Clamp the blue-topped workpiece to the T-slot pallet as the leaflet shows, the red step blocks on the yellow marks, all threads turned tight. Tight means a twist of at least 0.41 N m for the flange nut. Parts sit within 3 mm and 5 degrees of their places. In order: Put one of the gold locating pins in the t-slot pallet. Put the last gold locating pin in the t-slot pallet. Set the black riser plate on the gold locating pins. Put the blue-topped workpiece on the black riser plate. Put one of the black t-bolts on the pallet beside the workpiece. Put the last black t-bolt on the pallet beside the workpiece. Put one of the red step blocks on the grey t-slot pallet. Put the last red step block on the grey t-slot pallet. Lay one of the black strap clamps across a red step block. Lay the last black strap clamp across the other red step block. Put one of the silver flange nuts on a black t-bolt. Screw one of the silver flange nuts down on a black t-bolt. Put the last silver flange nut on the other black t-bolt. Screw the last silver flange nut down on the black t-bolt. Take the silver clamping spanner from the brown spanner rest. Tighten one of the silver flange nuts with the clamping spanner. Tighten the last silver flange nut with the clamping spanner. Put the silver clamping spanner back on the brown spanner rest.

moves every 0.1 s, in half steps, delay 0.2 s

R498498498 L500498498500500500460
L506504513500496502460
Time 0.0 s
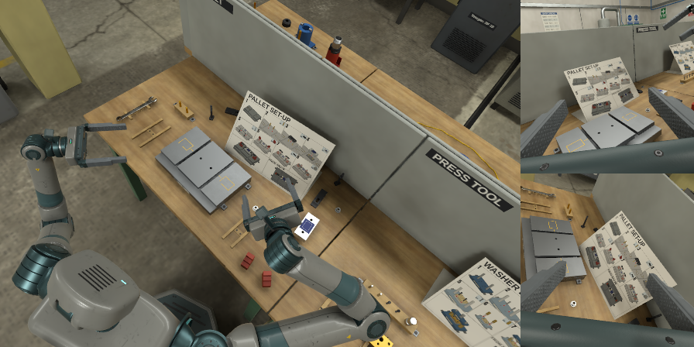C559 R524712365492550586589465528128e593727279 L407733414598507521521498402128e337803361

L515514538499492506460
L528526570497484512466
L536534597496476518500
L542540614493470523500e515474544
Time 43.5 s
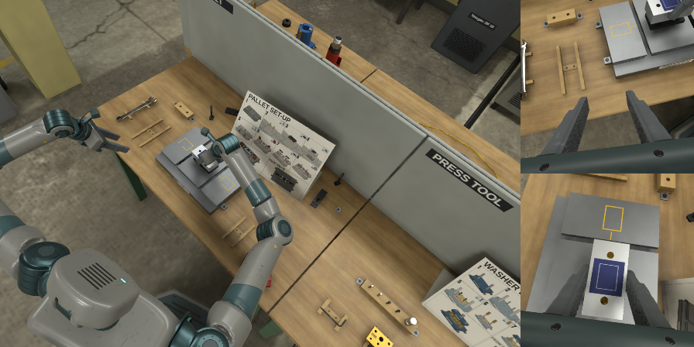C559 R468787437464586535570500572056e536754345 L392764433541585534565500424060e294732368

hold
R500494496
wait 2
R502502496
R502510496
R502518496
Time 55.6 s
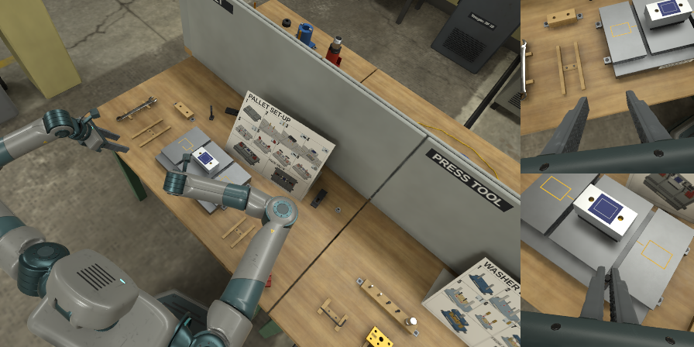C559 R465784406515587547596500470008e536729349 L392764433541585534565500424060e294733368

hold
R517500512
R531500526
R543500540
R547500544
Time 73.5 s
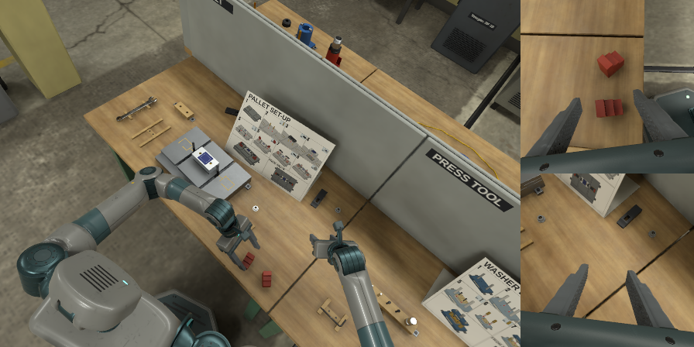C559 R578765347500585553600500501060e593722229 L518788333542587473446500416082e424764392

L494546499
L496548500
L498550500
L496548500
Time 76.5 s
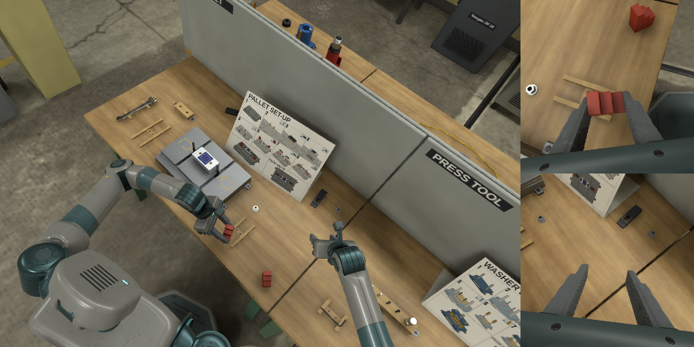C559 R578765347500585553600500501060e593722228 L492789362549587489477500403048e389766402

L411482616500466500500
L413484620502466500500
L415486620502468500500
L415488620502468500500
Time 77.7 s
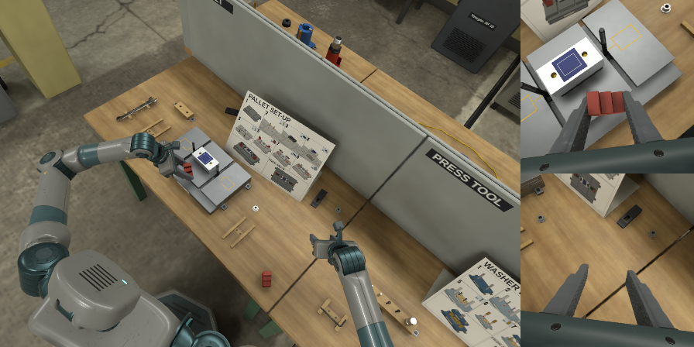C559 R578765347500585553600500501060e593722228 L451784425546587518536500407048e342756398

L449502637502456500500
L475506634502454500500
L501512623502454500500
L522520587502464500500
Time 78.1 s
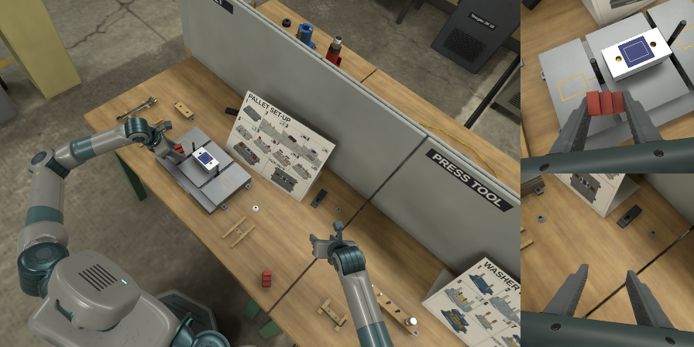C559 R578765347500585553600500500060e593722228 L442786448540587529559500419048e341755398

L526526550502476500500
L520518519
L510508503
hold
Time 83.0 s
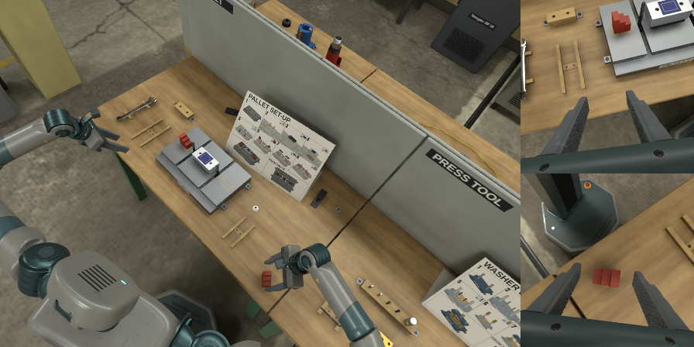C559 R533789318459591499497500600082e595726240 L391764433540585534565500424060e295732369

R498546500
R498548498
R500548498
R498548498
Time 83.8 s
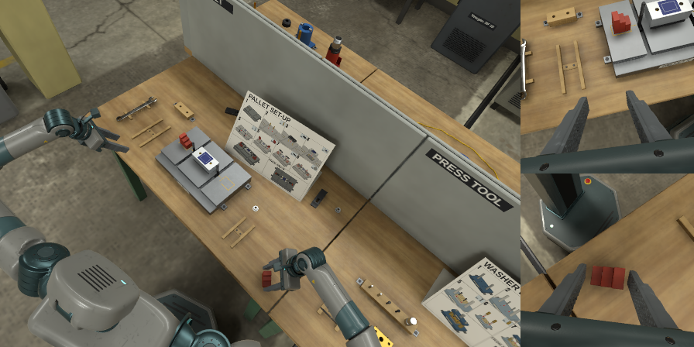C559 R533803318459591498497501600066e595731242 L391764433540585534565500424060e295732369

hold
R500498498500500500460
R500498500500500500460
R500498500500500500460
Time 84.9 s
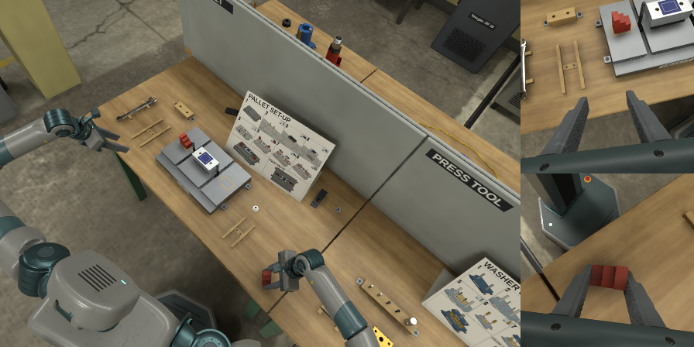C559 R533805318459591498497501600048e595732242 L391764433540585534565500424060e295732369

R498478502500508500500
R495458511500520500500
R485442536502540500500
R472440561502558500500
R461446588502570500500
R455452605500576500500 L498500498
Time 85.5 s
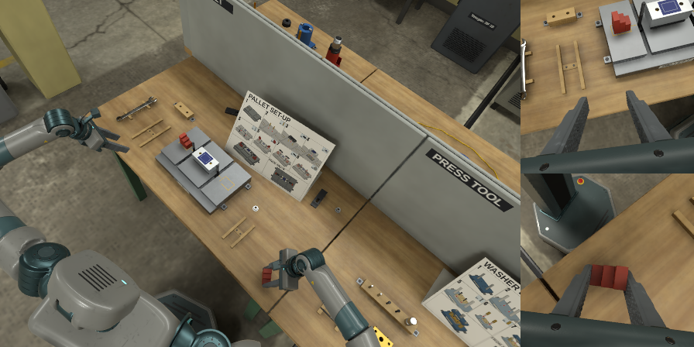C559 R531798323460591506516500599048e595730242 L391764433540585534565500424060e294732369

R449458617502578502500
R447464622502578502500
R444468624502578502500e489502636
R444470626502576500500e481500651
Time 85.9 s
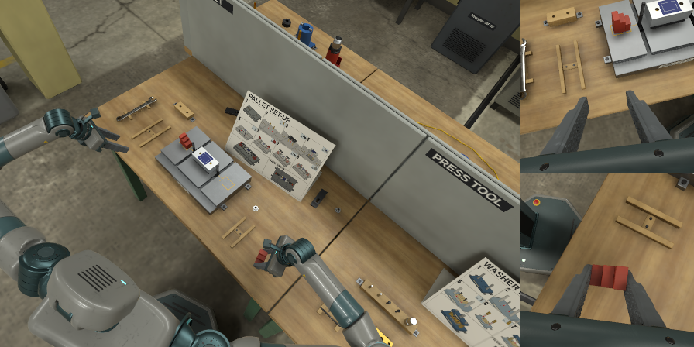C559 R525792339466592521553501585048e595731257 L391765433540585534565500424060e294732368

R446474626502576500500e470496660
R446476626502576500500
R448480625502576500500
R449482623502576500500
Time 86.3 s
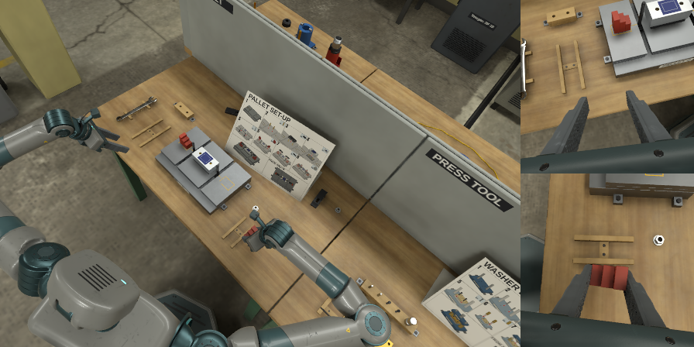C559 R514787363480592535587501549048e591730283 L391765433540585534565500424060e294732368

R449484623502576500500
R449484623502578498500
R449488621502578498500
R449492617502578498500e383494645
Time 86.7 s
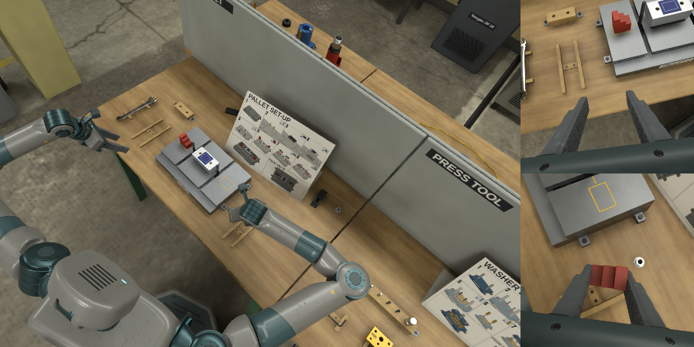C559 R507786382494592540599501512048e578731311 L391765433540585534565500424060e294732368

R452496609502578498500e381496629
R457500602502578498500e377498616
R465506584502576500500e383508596
R474514567502572498500e392512579
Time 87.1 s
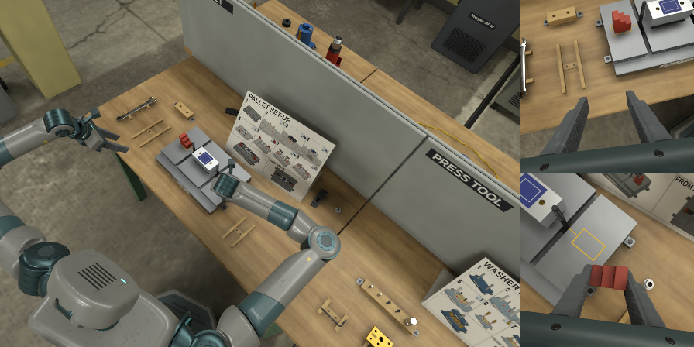C559 R497785404515592537592500462048e559730334 L391765433540585534565500424060e294732368

R485524540502554498500e423520551 L502496496
R494530519502536498500e452524528
R500526504e478518511
R502512498
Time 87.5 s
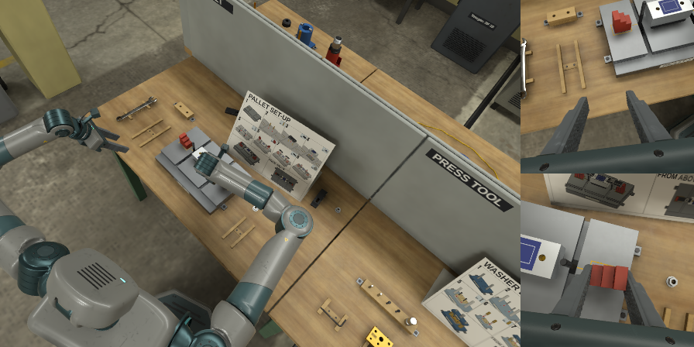C559 R493788413527591530575500434048e544733345 L391765433540585534565500424060e294732368

hold
hold
hold
hold
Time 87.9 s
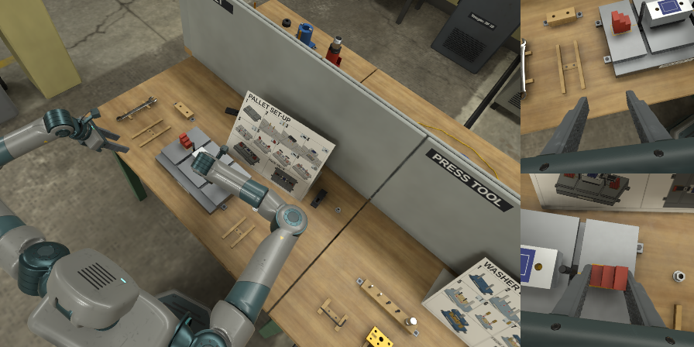C559 R493791414528591529572500430048e544734345 L391765433540585534565500424060e294732368

hold
R502494496
hold
R502494496
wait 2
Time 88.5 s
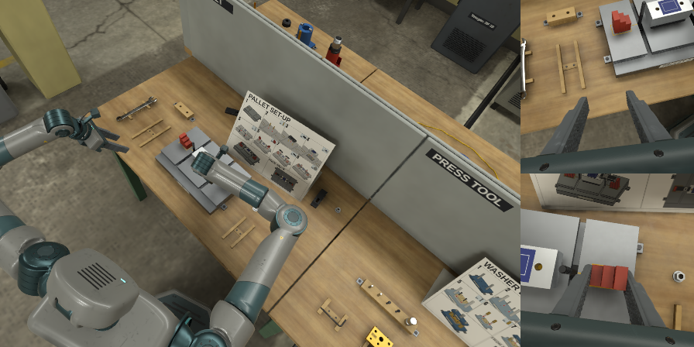C559 R493791414528591529572500430048e544734345 L391765433540585534565500424060e294732368

R502502496
R502508496500502500500
R502512496
R500510498
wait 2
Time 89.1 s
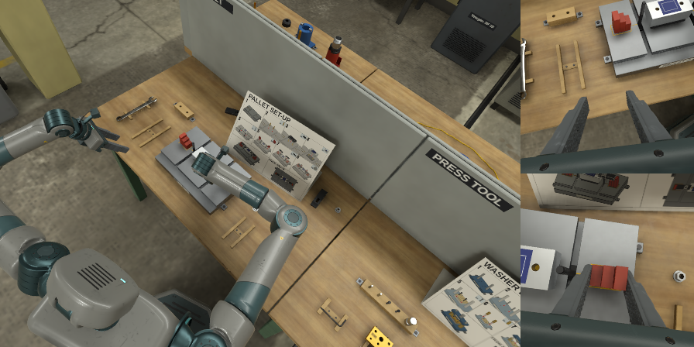C559 R494793414528591529571500430048e544735345 L391765433540585534565500424060e294732368

R500498496
hold
hold
R500500496500500500514
hold
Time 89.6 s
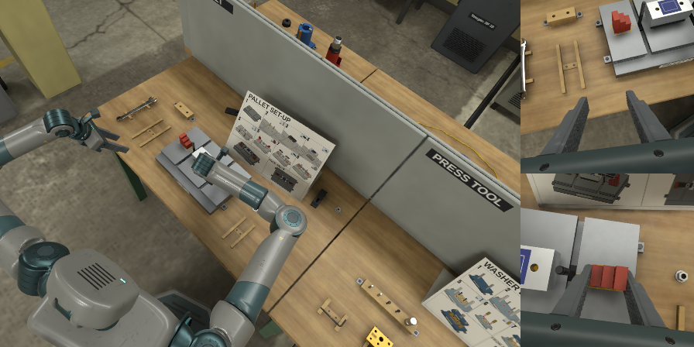C559 R494794414529591529571500430048e544735345 L391765433540585534565500424060e294732368

hold
hold
R502486496
R502464496
R500440498
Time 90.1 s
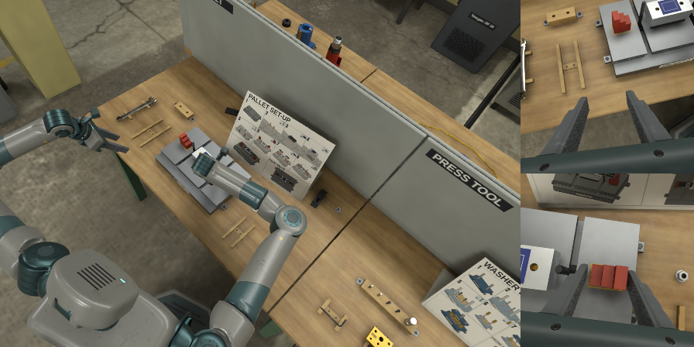C559 R494794414529591529571500430062e544735345 L391765433540585534565500424060e294732368

R500428498e495452507
R507422491500494500500e512436497
R525418479500486498500e534438484 Le502502502
R547422461502478498500e559448461
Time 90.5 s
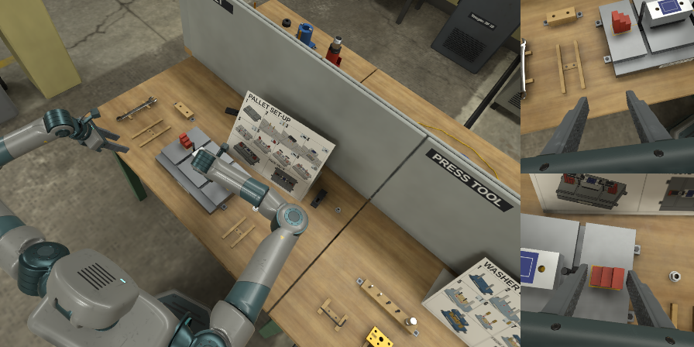C559 R494783414528591530572500430062e544728345 L391765433540585534565500424060e294732368

R571428444504474499500
R587444430504472497500 L502498496502500500500
R596454423504472497500
R598462421502472496500
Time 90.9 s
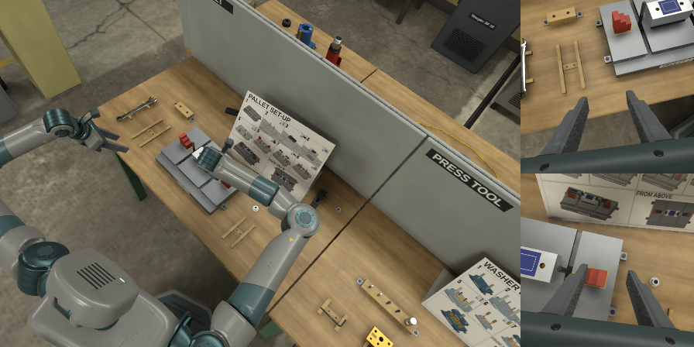C559 R504771406525590535581501441062e557720336 L391765433540585534565500424060e294732368

R600468422502474498500
R601474420502474498500
R601478418502474498500
R603480416504474499500e584500355
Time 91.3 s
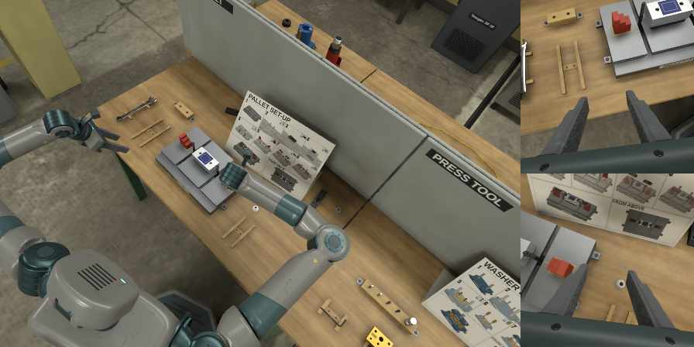C559 R518766395521589541588500453062e575719317 L391765433540585534565500424060e294732368

R603482416504476499500
R603484416504476499500
R601488416502476498500
R603492416502476498500
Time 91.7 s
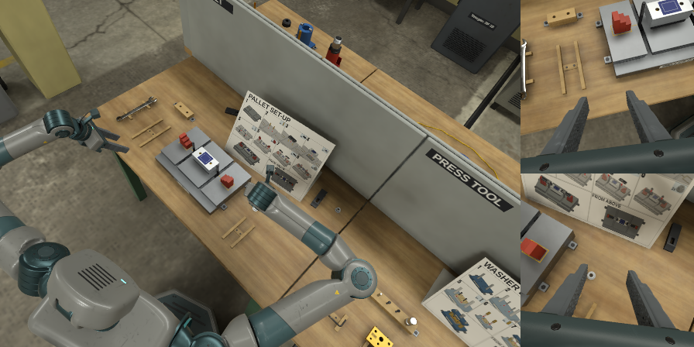C559 R538762379515587546595500469062e589719291 L391765433540585534565500424060e294732368

R603494416504478499500
R603496418504478499500e520504335
R601500416504478499500
R599504417504478500500
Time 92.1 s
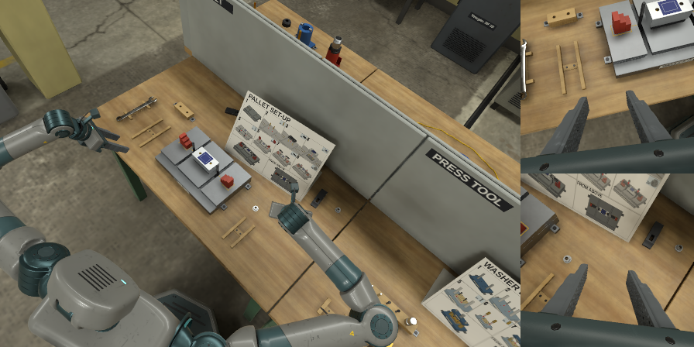C559 R555762366509586550598500482062e595721263 L391765433540585534565500424060e294732368

R599510417504478500500
R590514426504480500500
R574514439504484499500
R550512458502488498500
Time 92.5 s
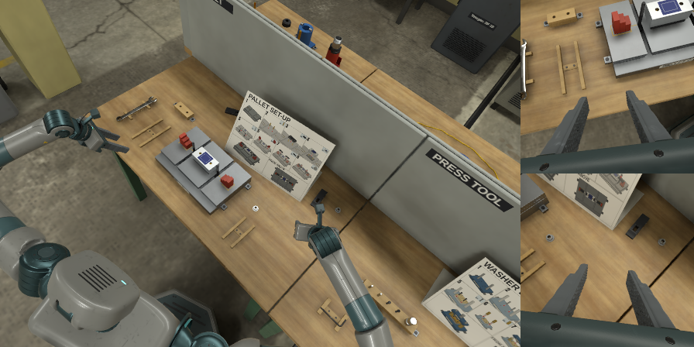C559 R570763354503585552600500494062e594722237 L391765433540585534565500424060e294732368

R527506475
hold
hold
L498498498
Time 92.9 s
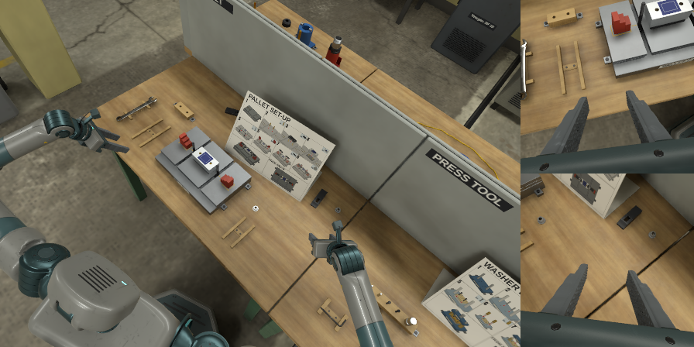C559 R578765347500585553600500501062e593723228 L391765433540585535565500424060e294733368

hold
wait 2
R498500500
R496500500
hold
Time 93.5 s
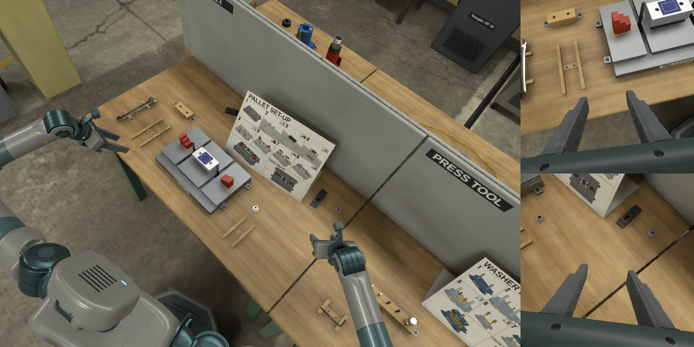C559 R579765347500585553600500500062e593723228 L391765433540585534565500424060e294732368

hold
hold
B500500499
B502503493
B505508481
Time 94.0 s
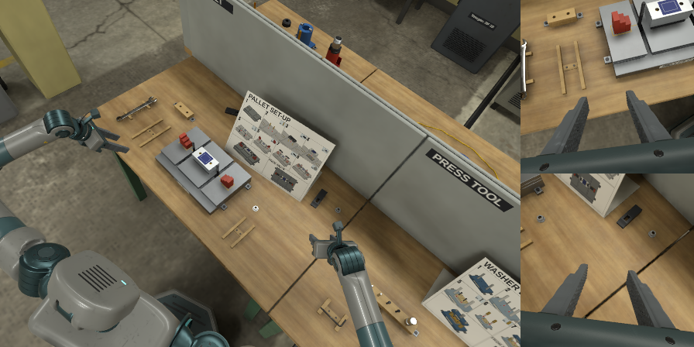C559 R578765346500585553600500500062e593723228 L392765433540585534565500424060e294732368

B508515466
B511520453
B515525442
B517528433
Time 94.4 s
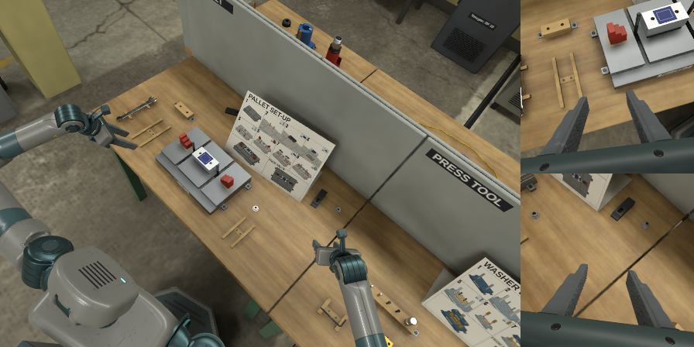C559 R582765337505585553600500491062e585723219 L404764440543585531557501418060e301733385

B519530427
B520531425
B520531425
B518529428
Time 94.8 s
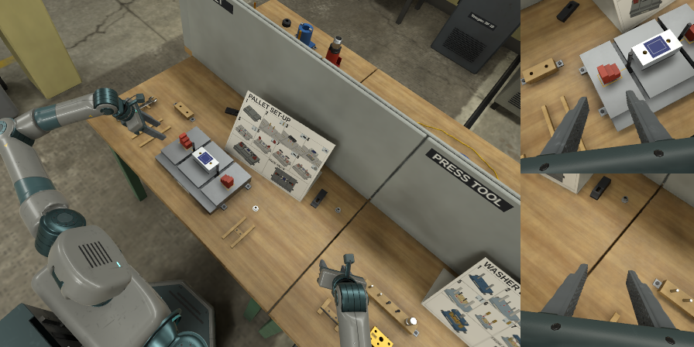C559 R587765314517585550595500468062e565723199 L437765455549585520537500407060e322733421

B516527434
B514524443
B512519454
B508513467
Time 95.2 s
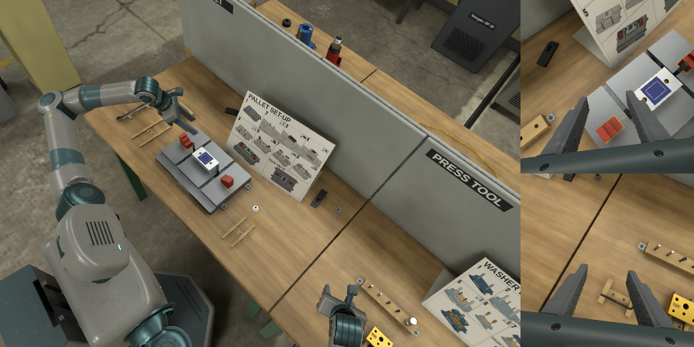C559 R586765296525585547588500453062e543723185 L463765461552585511521500402060e347732450

B504508481
hold
hold
hold
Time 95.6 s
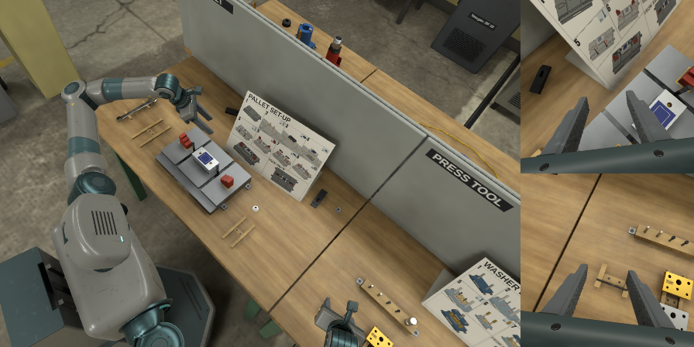C559 R586765289528585545585500447062e535723181 L474765462552585508514500401060e357732459

hold
hold
hold
hold
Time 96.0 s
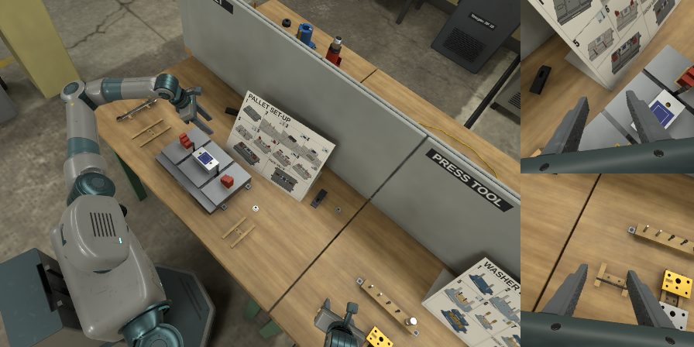C559 R586765289528585545585500447062e535723181 L473765461552585508514500401060e357732459

hold
hold
hold
L509508523500504502504
L522518549500508502500
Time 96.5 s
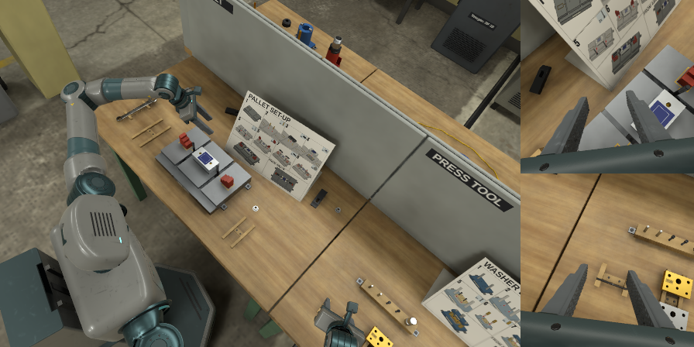C559 R586765289528585545585500447062e535723181 L473765461552585508514500401060e357732459

L537532579500514504500
L544540598499516506500
L547546609499520508500
L549548613501522508500
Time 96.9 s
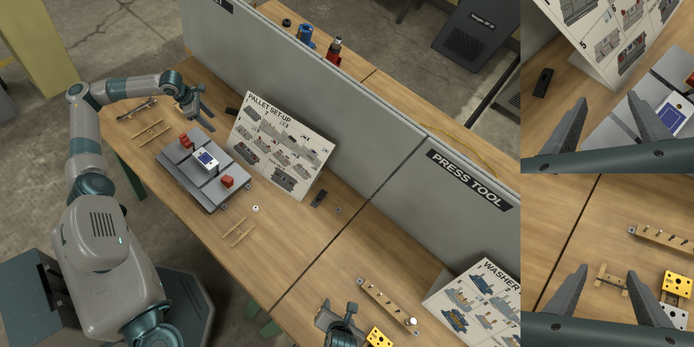C559 R586765289528585545585500447062e535723181 L478769472551586504508500400064e364737460

L547552611501524508500
L547554609503524508500
L545560606503524508500
L545566606503524508500
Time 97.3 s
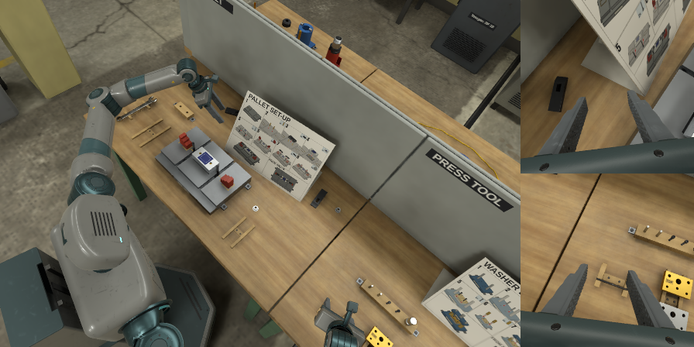C559 R586765289528585545585500447062e535723181 L486776489547588497495499400064e381744463

L544572602505524507500
L541576596505520507500
L533570577505516507500
L523558557503510504500
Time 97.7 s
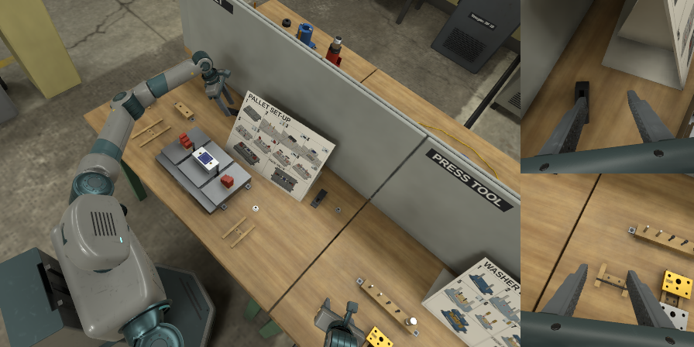C559 R586765289528585545585500447062e535723181 L495790509542590490479499402064e402746463

L512536534504506502500
hold
hold
hold
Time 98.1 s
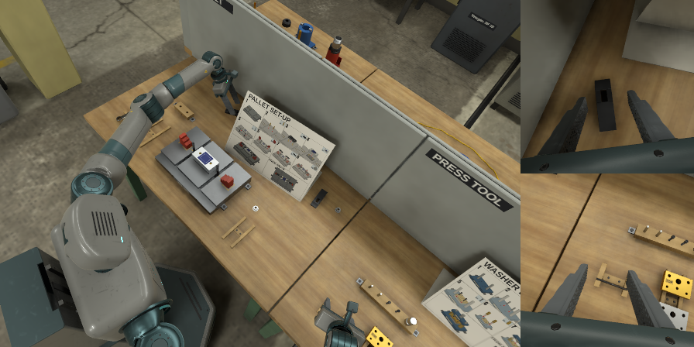C559 R586765289528585545585500447062e535723181 L498798516540591488474499403064e414745462

hold
hold
L498516500502500500484
L496532500
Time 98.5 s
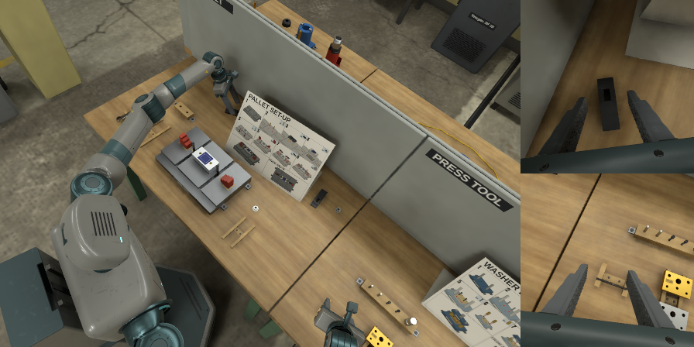C559 R586765289528585545585500447062e535723181 L498798517539591489474500403064e414745462

L496542500
L498540500
L498526500
hold
